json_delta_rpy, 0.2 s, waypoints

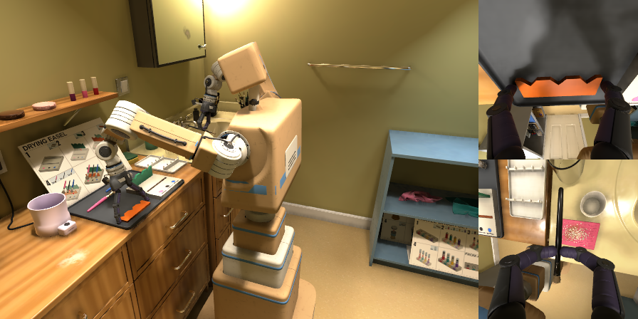R 390 -257 148, 18 25 -95, 4 -97 -25, 3, tips 0 -10 130, 0 10 130. L 400 282 16, -31 0 -95, -1 -100 0, 126, tips 0 78 144, 0 -78 144. Base. Camera -317 1038 640, 34 -85 -41, -93 -36 -1

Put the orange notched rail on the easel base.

{"right": {"position": {"x": -0.1, "y": -0.2, "z": 0.0}, "grip": 0.00, "thumb": {"thumb_x": 0.0, "thumb_y": 8.1, "thumb_z": -5.1}, "index": {"index_x": 0.0, "index_y": -12.5, "index_z": -8.1}}, "left": {"position": {"x": 0.0, "y": 0.1, "z": -0.2}, "rotation": {"roll": 0.1, "pitch": 0.0, "yaw": 0.0}, "grip": 0.97, "thumb": {"thumb_x": 0.0, "thumb_y": -5.0, "thumb_z": 2.0}, "index": {"index_x": 0.0, "index_y": 3.0, "index_z": 2.0}}}
